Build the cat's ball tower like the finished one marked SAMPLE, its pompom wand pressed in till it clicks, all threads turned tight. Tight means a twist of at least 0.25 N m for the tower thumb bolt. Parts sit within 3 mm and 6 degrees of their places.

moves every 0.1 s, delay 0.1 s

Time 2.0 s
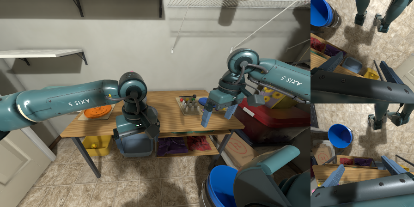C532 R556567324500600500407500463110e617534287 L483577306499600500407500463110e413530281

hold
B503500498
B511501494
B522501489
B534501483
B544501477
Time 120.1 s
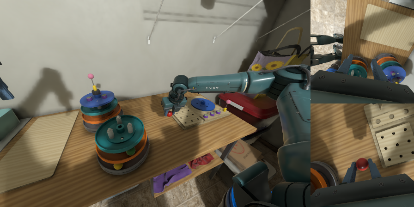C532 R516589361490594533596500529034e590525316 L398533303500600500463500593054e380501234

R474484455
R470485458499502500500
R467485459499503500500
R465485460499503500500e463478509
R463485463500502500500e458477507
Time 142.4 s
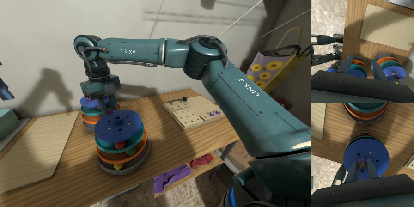C532 R451560329501600500556499583027e527509320 L398533303500600500463500593054e380501234

R496513499
hold
hold
hold
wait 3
R500506502
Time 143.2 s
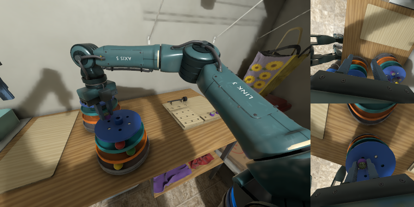C532 R449564329500600500554500584027e524512320 L398533303500600500463500593054e380501234

R499511504
R500512503
R500509501
R500508500
R500507500
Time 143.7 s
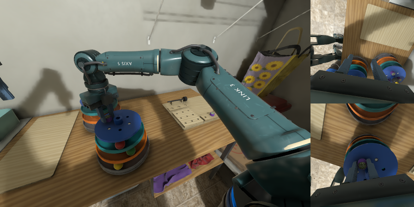C532 R449569329500600500554500584027e524514321 L398533303500600500463500593054e380501234

R500504500
hold
hold
R500500500500500499515
hold
hold
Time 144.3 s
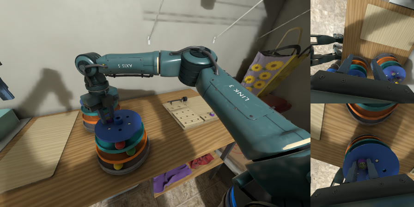C532 R449570330500600500554500584027e524514321 L398533303500600500463500593054e380501234

hold
hold
hold
R500494500
R500483500500501500500
R507474503500503500500
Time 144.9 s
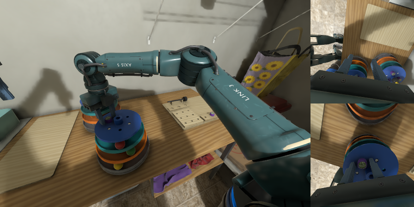C532 R449569329500600500555500584042e524514321 L398533303500600500463500593054e380501234

R520469507500506500500
R533478513500507500500
R543495517500506500500
R549510520500506500500
R550515520500506500500
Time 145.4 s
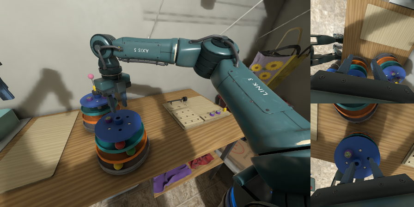C532 R464560335500600500563500578042e535509322 L398533303500600500463500593054e380501234

R550515520500506500500e547506504
R549514520500505500500e545506500
R549514520500505500500
R550515520500506500500
R550515520500506499500
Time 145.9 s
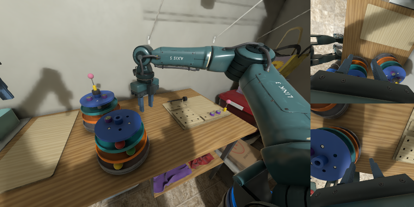C532 R490567346499600501570500571042e560513324 L398533303500600500463500593054e380501234

R549515520500505499500
R549515520500505500500
R549515520500506500500e535510489
R550515520500506500500
R549514519500506500500
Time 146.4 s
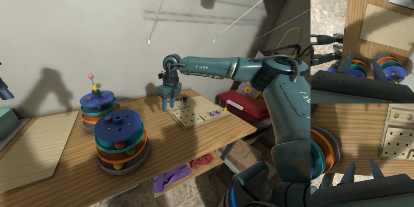C532 R516575356500600500577500564042e580520320 L398533303500600500463500593054e380501234

R550515520500506500500
R549515520500506499500
R549515520500505499500
R549514520500505500500
R550514520500506500500e516508489
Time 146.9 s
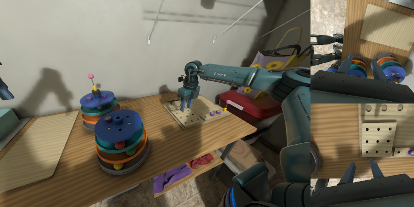C532 R542583366500600500583500556042e594527313 L398533303500600500463500593054e380501234

R550515520500506500500e513505490
R549514521501506500500
R549515520500506500500
R549515520500506500500
R550515520500505500500
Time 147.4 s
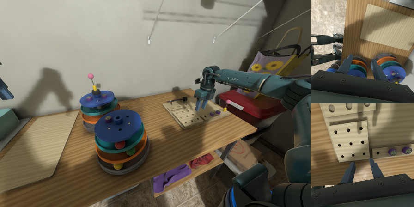C532 R568590377499600500589501546042e600531309 L398533303500600500463500593054e380501234

R548515519501505499500
R548516519501505499500
R539516517501505500500
R527516512500503500500
R514512507
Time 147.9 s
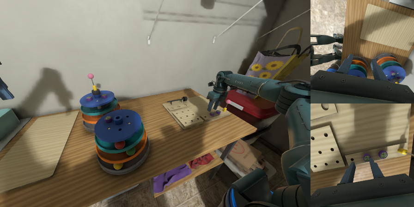C532 R591599386499600500592501538042e599535311 L398533303500600500463500593054e380501234

R505506503
R500501500501501500500
hold
R500500500
hold
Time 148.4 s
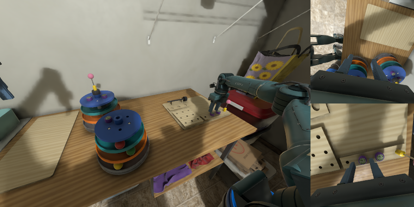C532 R593601387500600501593500537042e598536312 L398533303500600500463500593054e380501234

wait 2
R500507500
R501515499
R501518499
R501515499
R500508500
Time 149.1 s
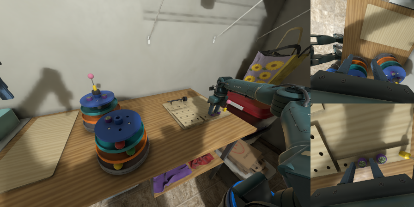C532 R593606386500600501593500537042e598538312 L398533303500600500463500593054e380501234

R500503500
hold
hold
R500500500500500500482
hold
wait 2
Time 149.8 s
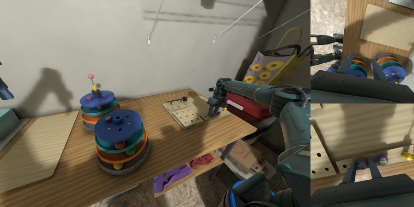C532 R593608386500600501593500537031e598539312 L398533303500600500463500593054e380501234

hold
hold
R499494499500500500497
R497485498500500500497
R486478493
R471477484e511488490
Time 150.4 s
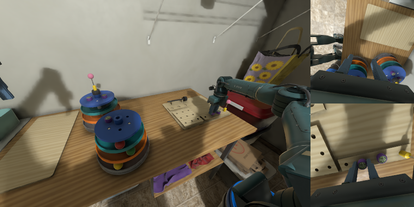C532 R592604386500600501593500537027e598538311 L398533303500600500463500593054e380501234

R460479478e511488490
R455482475499500500500
R454484475
R454485475
R454484475
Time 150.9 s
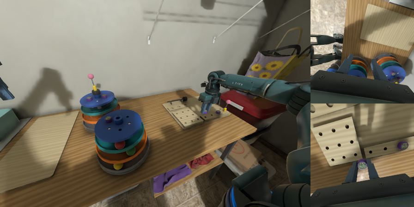C532 R571594374500600501593500537027e603533306 L398533303500600500463500593054e380501234

R454484475
R453484474
R453485474e490490508
R453484475e487486509
R454484475
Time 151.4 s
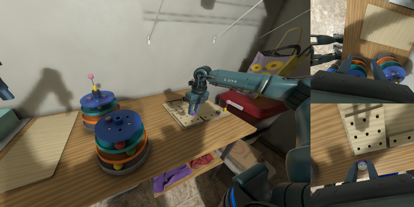C532 R546586361500600501593500537027e601530308 L398533303500600500463500593054e380501234

R454485475
R454484475
R454484475
R453484475
R453484475e469483514
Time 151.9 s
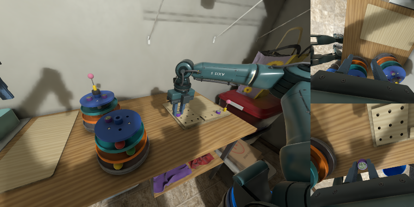C532 R522577348500600501593500537027e592523314 L398533303500600500463500593054e380501234

R453485475e466481513
R454485475500500500500
R454484475
R453484474
R454484475
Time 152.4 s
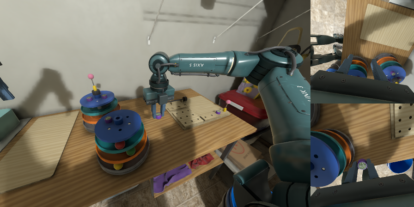C532 R498570335500600501593500537027e574515321 L398533303500600500463500593054e380501234

R454484476
R454484475e456484500
R454486475500499500500e455485497
R455489476e455488495
R463497480
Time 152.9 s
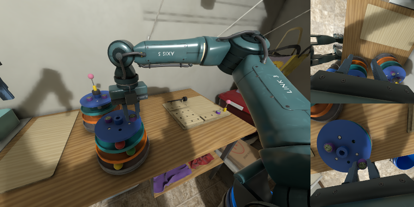C532 R474562322500600501593499538027e551507322 L398533303500600500463500593054e380501234

R475508487
R488512494
R496507498
hold
hold
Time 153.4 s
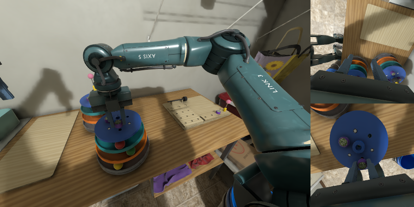C532 R464564317500600501593500538027e539506321 L398533303500600500463500593054e380501234

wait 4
R500506502
R499512503
R499513502499500500500
R500510500
R500508500
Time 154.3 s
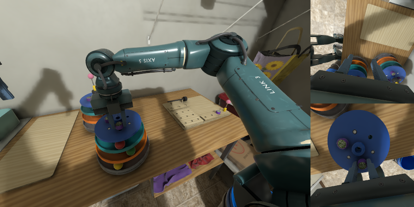C532 R464568318500600500593500538027e539508322 L398533303500600500463500593054e380501234

R500507500
hold
hold
hold
R500501500500500500515
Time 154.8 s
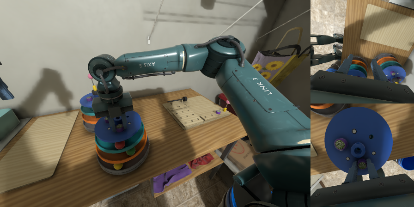C532 R464570318500600500593500538027e539509322 L398533303500600500463500593054e380501234

hold
hold
hold
R501494500500501500500
R501483501
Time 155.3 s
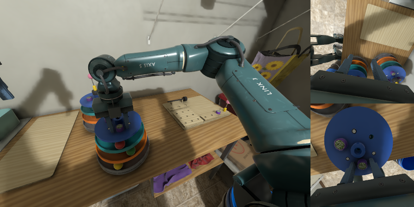C532 R464570318500600500593500538042e539509322 L398533303500600500463500593054e380501234

R510476506501504500500
R524478513501507500500
R538488520501508501500
R545501524502508501500
R548510525502508500500e547506499
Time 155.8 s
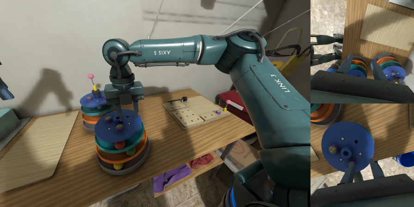C532 R476562324499600502596501528042e549506321 L398533303500600500463500593054e380501234

R547513525501507500500e544508497
R547513525501507500500
R548514525501507500500
R548514525501507500500
R548513526501507500500
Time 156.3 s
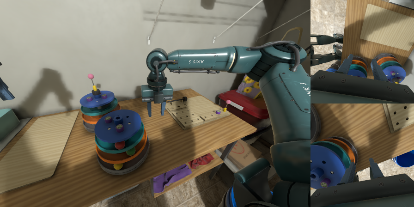C532 R500569337499600504599501516042e573512320 L398533303500600500463500593054e380501234

R548514526502508499500
R548514525502508499500
R548514525501507500500e531513484
R549513526501507500500
R548512526502508500500
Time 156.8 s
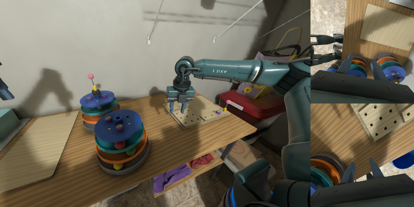C532 R526576350499600506600501502042e592520313 L398533303500600500463500593054e380501234

R547513525502508500500
R547513525501507500500
R549514526501507499500
R548513526502507499500
R548513525502507499500e511507490
